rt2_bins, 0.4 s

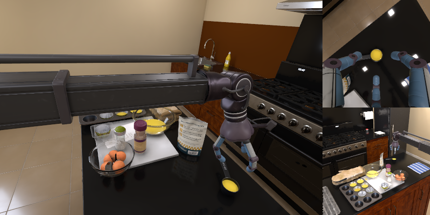R 862 658 1091, 31 4 -95, -35 -92 -16, 78, tips 0 -47 146, 41 23 146, -41 23 146. Camera 756 184 1463, -30 84 -46, 93 37 7

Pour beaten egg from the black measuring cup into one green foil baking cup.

0 128 128 96 128 128 128 115 128 128 128 128 128 128 128 128 128
